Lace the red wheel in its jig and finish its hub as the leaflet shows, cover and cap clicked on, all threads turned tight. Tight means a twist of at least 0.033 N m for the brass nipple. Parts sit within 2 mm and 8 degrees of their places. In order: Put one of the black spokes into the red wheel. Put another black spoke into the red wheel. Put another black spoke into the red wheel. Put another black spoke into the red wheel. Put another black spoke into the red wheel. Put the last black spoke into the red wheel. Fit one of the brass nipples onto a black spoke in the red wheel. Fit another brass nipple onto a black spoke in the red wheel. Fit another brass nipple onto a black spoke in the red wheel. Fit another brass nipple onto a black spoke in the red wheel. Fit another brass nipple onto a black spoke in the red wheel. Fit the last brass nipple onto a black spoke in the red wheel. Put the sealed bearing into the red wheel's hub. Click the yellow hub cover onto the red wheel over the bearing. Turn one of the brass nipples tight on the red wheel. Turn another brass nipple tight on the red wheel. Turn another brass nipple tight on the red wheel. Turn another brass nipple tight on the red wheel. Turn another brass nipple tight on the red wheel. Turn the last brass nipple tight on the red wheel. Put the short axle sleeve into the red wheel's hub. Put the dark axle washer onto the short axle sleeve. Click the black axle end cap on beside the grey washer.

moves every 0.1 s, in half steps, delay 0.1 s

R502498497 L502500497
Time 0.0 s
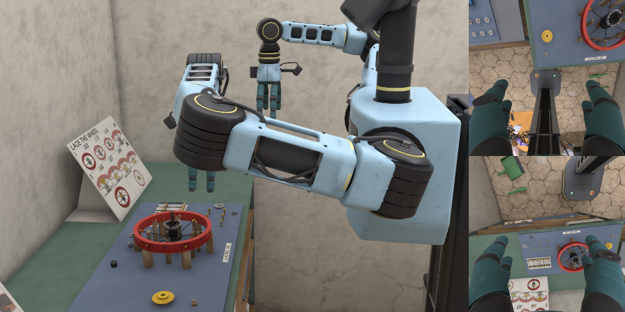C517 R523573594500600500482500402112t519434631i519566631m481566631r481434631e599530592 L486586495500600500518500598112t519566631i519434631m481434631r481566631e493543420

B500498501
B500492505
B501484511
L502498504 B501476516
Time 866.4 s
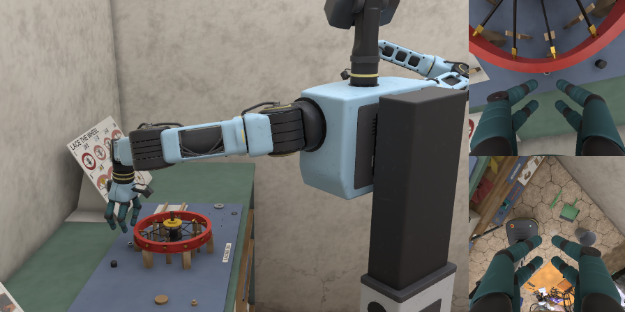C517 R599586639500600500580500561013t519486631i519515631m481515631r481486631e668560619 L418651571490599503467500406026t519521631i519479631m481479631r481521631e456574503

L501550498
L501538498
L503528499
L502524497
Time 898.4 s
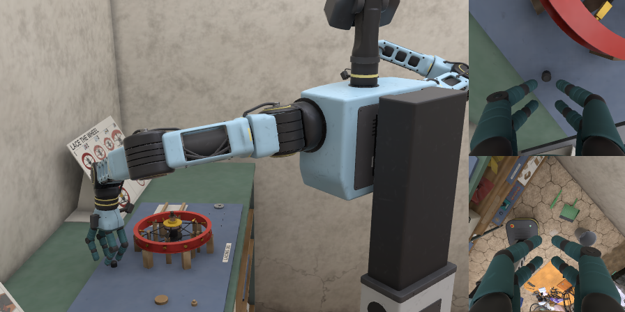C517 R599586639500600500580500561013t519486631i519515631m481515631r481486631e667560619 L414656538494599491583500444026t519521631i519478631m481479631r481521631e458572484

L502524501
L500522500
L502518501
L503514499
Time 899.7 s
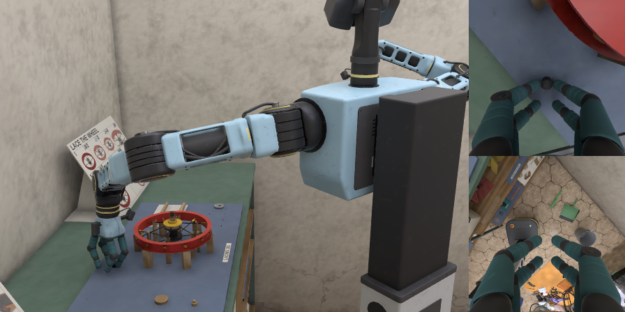C517 R599586639500600500580500561013t519486631i519515631m481515631r481486631e667560619 L414662538494599491583500444016t519515631i519483631m481483631r481516631e457574486

Lt500501500i500500499m500505500r500495500
Li500500499m500505500r500495500
Lm500505500r500495500
Lm500505500r500495500
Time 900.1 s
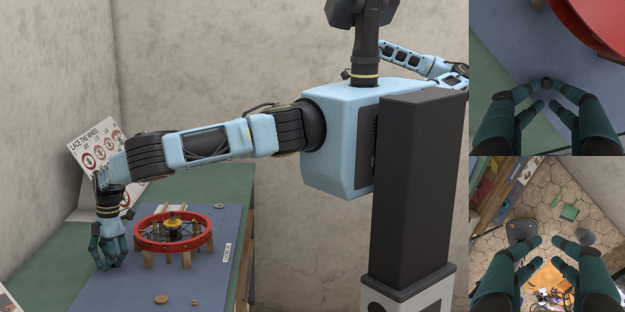C517 R599586639500600500580500561013t519486631i519515631m481515631r481486631e667560619 L414662538494599491583500444015t519515632i519484631m481489631r481510631e457574486

Lm500505500r500495500
Lt500495498i500506498m500505498r500495497
Lt500488495i500517493m500514492r500485491
Lt500482492i500526487m500524485r500476484
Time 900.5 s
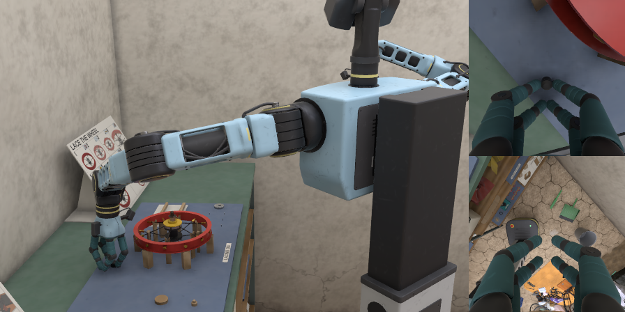C517 R599586639500600500580500561013t519486631i519515631m481515631r481486631e667560619 L414662538494599491583500444015t519515631i519484631m481493631r481506632e457574486

Lt500482491i500528485m500525483r500474483
Lt500483492m500524484r500475484
hold
hold
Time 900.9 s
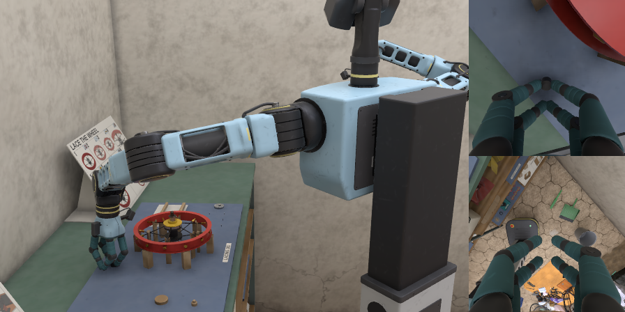C517 R599586639500600500580500561013t519486631i519515631m481515631r481486631e667560619 L414662538494599491583500444010t519512630i519486630m481495630r481505630e457574486

L501488498
L501472498
L503448499
L510426504
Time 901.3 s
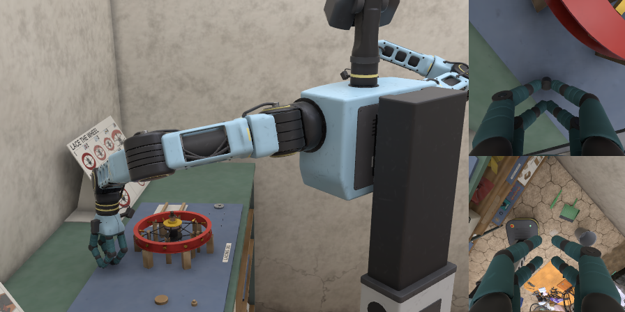C517 R599586639500600500580500561013t519486631i519515631m481515631r481486631e667560619 L414659538494599491583500444010t519512630i519486630m481495630r481505630e457573486

L533408516
L562400534
L592406550
L610416559
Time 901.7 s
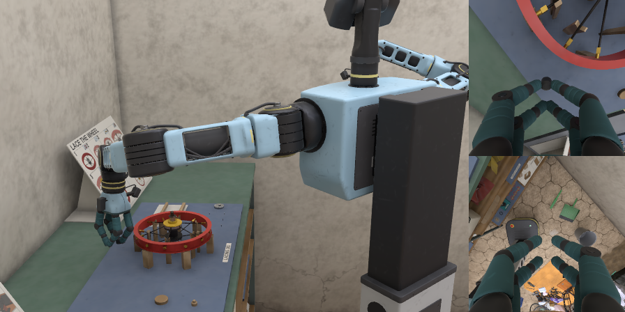C517 R599586639500600500580500561013t519486631i519515631m481515631r481486631e667560619 L420644542493599492583501444010t519512630i519486630m481495630r481505630e458569481

L619424562
L621428563
L616436560e489484533
L602448552
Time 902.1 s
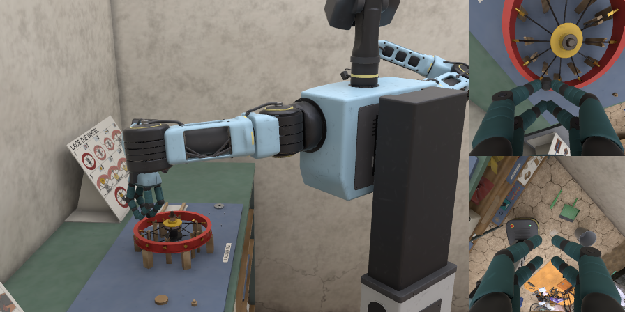C517 R599586639500600500580500561013t519486631i519515631m481515631r481486631e667560619 L440631552493599491583501444010t519512630i519486630m481495630r481505630e458567481

L572476535
L542504519
L516520508
L506524501
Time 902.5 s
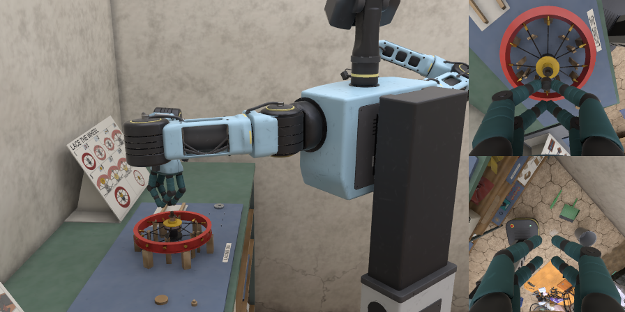C517 R600586640500600500580500561013t519486631i519515631m481515631r481486631e667560619 L452627558493599491583501444010t519512630i519486630m481495630r481505630e457565486

L501518498
hold
hold
hold
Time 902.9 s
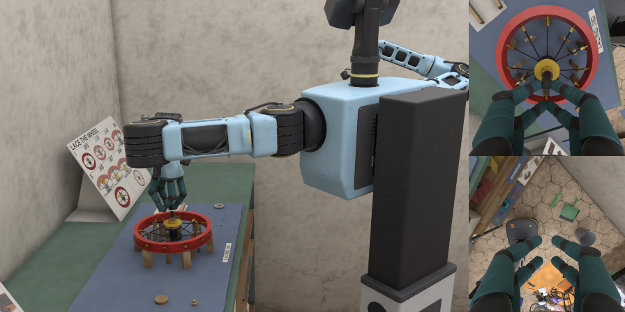C517 R599586639500600500580500561013t519486631i519515631m481515631r481486631e667560619 L452630558494599491583500444010t519512630i519486630m481495630r481505630e457566487

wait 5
L504500498502500501500t500485493i500528484
L504504498502500504500
L504506498
L504506498
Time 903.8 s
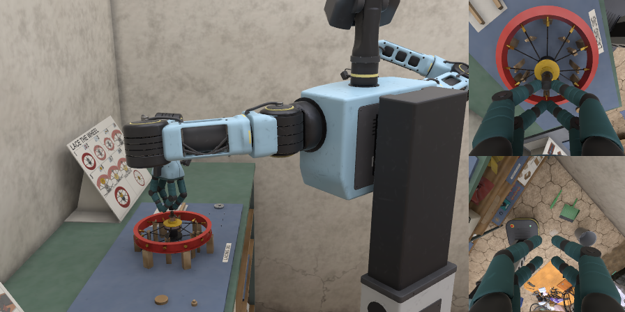C517 R599586640500600500580500561013t519486631i519515631m481515631r481486631e667560619 L452630558493599492583501444010t519512630i519486630m481495630r481505630e457566487

L501506498502500501500
L501506498
L501508498
L501508498
